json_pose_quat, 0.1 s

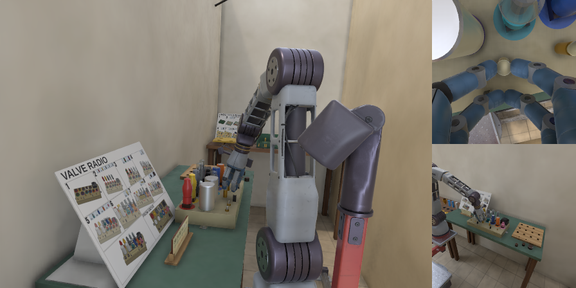R 502 -393 77, 24 -6 -97, -23 -97 0, 11, tips 18 -13 146, 18 14 146, -18 6 144, -18 -6 144. Base. Camera 406 629 426, 15 -97 -18, -99 -16 4
{"arm": {"position": [0.502, -0.393, 0.077], "rotation": [0.016, 0.986, -0.115, 0.123], "gripper": 0.011, "thumb": [0.018, -0.013, 0.146], "index": [0.018, 0.014, 0.146], "middle": [-0.018, 0.006, 0.144], "ring": [-0.018, -0.006, 0.144]}, "base": [0.000, 0.000, 0.000]}

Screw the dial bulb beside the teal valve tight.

{"arm": {"position": [0.502, -0.390, 0.077], "rotation": [0.028, 0.971, -0.205, 0.121], "gripper": 0.000, "thumb": [0.019, -0.008, 0.144], "index": [0.018, 0.008, 0.144], "middle": [-0.018, 0.005, 0.144], "ring": [-0.018, -0.005, 0.144]}}
